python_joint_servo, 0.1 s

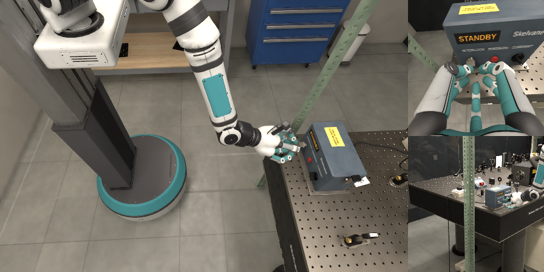R joints 34 69 92 138 47 -18, 711 -288 957, 89 0 -46, -39 -53 -75, 28, tips 0 -22 147, 21 -7 146, 13 18 147, -12 18 146, -21 -7 147. Torso joints 882. Camera 401 -654 1614, 2 54 -84, 100 -5 0
arm.servo_j([0.592, 1.199, 1.603, 2.402, 0.826, -0.306])
arm.gripper.move(0.028)
arm.move_thumb(0.000, -0.022, 0.147)
arm.move_index(0.021, -0.007, 0.146)
arm.move_middle(0.013, 0.018, 0.147)
arm.move_ring(-0.012, 0.018, 0.146)
arm.move_little(-0.021, -0.007, 0.147)
torso.move(0.882)

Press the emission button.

arm.servo_j([0.607, 1.178, 1.592, 2.330, 0.742, -0.395])
arm.move_thumb(0.000, -0.021, 0.147)
arm.move_ring(-0.012, 0.017, 0.146)
